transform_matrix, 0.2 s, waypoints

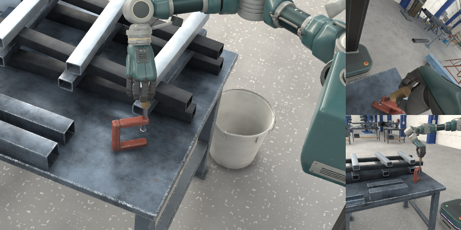R 537 -79 878, 0 1 -100, -54 84 1, 15, tips 15 32 123, 21 64 126, 4 61 125, -13 57 122, -28 60 109. Camera 158 906 1923, 20 -66 -73, -92 -37 9
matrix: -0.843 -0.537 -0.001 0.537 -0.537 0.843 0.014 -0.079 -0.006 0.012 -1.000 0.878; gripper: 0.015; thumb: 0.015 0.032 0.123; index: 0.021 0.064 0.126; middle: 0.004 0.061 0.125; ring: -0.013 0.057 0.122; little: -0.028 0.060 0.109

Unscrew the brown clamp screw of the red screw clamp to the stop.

matrix: -0.839 -0.544 0.000 0.537 -0.544 0.839 0.007 -0.079 -0.004 0.006 -1.000 0.877; gripper: 0.019; thumb: 0.014 0.030 0.124; index: 0.022 0.066 0.126; middle: 0.004 0.063 0.125; ring: -0.013 0.059 0.122; little: -0.028 0.062 0.109
